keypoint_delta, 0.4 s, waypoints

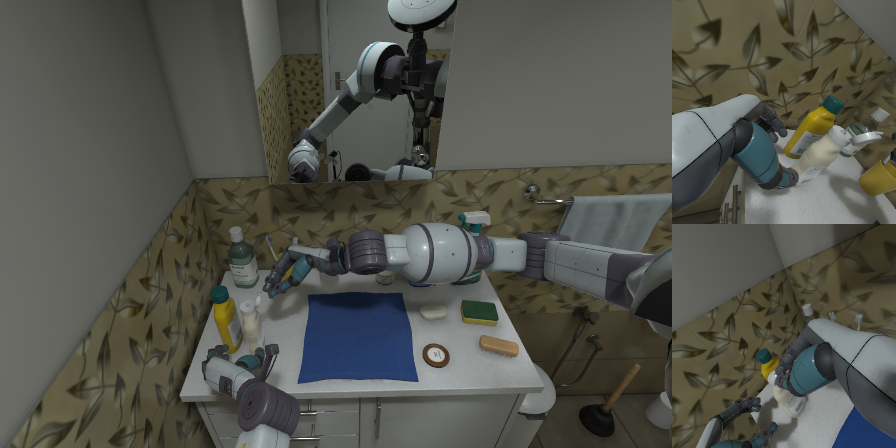R -173 605 621, -72 57 -41, -50 -1 87, 0, tips 21 49 153, 30 65 154, 6 63 154. L -253 727 530, 1 55 84, 100 1 -1, 63, tips 21 -16 154, 30 -99 155, 6 -99 155. Camera 831, -2 56 83, 100 3 0

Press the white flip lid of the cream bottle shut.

R499500500502501496498501504t500503499i499498499m500501499 L531511514477497511469500486t500500500i500500500m500499500
